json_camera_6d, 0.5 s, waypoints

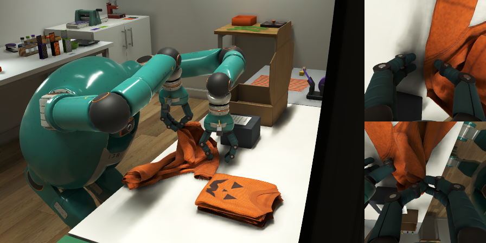R -13 13 1332, 11 80 59, -97 -5 25, 0, tips 0 -5 142, 12 6 144, -12 5 144. L 114 108 1325, 3 92 39, -99 -1 11, 35, tips 0 26 146, 12 -26 146, -12 -25 146. Base. Camera 1408, -3 -93 -38
{"right": {"position": [-0.013, 0.013, 1.332], "rotation": [-0.228, 0.599, -0.767, -0.967, -0.047, 0.251], "gripper": 0.000, "thumb": [0.000, -0.005, 0.142], "index": [0.012, 0.006, 0.144], "middle": [-0.012, 0.005, 0.144]}, "left": {"position": [0.114, 0.108, 1.325], "rotation": [-0.110, 0.386, -0.916, -0.993, -0.014, 0.113], "gripper": 0.035, "thumb": [0.000, 0.026, 0.146], "index": [0.012, -0.026, 0.146], "middle": [-0.012, -0.025, 0.146]}, "base": [0.000, 0.000, 0.000]}

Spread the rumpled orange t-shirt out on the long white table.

{"right": {"position": [-0.013, 0.012, 1.332], "rotation": [-0.226, 0.596, -0.770, -0.967, -0.042, 0.251], "gripper": 0.000, "thumb": [0.000, 0.016, 0.129], "index": [0.012, -0.012, 0.135], "middle": [-0.012, -0.012, 0.135]}, "left": {"position": [0.113, 0.115, 1.328], "rotation": [-0.110, 0.386, -0.916, -0.993, -0.014, 0.113], "gripper": 0.029, "thumb": [0.000, 0.022, 0.145], "index": [0.012, -0.023, 0.146], "middle": [-0.012, -0.023, 0.146]}, "base": [0.000, 0.000, 0.000]}
